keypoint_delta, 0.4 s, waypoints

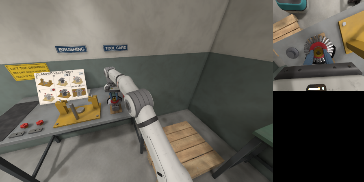R -182 442 610, 1 100 0, -100 1 1, 34. Base. Camera 1367, 0 52 85, 100 0 0

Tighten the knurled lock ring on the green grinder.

R500501501466500499534499497
